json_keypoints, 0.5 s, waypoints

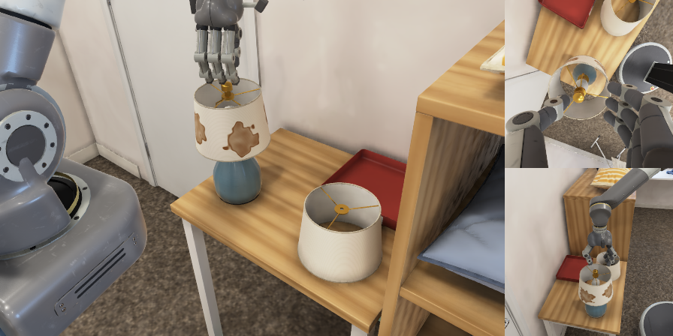R 642 128 389, 1 0 -100, -96 -27 -1, 64, tips 0 -46 176, 30 40 178, 0 40 178, -30 40 178. Camera -106 -438 786, 66 46 -59, 53 -85 -7
{"arm": {"points": [640.8, 128.3, 508.5, 682.1, 138.8, 388.8, 601.5, 116.6, 388.3], "thumb": [0.0, -46.4, 176.1], "index": [30.3, 40.4, 178.1], "middle": [0.0, 40.4, 178.1], "ring": [-30.3, 40.4, 178.1]}}

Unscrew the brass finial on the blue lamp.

{"arm": {"points": [659.0, 154.1, 500.0, 699.2, 164.7, 380.6, 622.5, 143.7, 379.4], "thumb": [0.0, -42.2, 175.8], "index": [30.3, 41.0, 178.0], "middle": [0.0, 41.0, 178.0], "ring": [-30.3, 39.4, 178.1]}}
